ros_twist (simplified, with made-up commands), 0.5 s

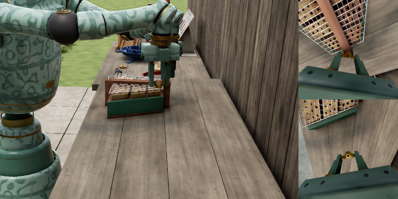R 610 -120 157, 0 0 -100, 84 54 0, 39. L 590 82 123, 0 -1 -100, 37 93 -1, 39. Base. Camera 911 -1284 518, -26 91 -33, 96 29 4

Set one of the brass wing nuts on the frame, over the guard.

right_twist: {linear: {x: 0.000, y: 0.000, z: 0.000}, angular: {x: 0.00, y: 0.00, z: 0.00}}
right_gripper: {position: 0.029}
left_twist: {linear: {x: -0.001, y: 0.000, z: 0.000}, angular: {x: 0.01, y: -0.03, z: -1.76}}
left_gripper: {position: 0.029}
cmd_vel: {linear: {x: 0.000, y: 0.000}, angular: {z: 0.000}}
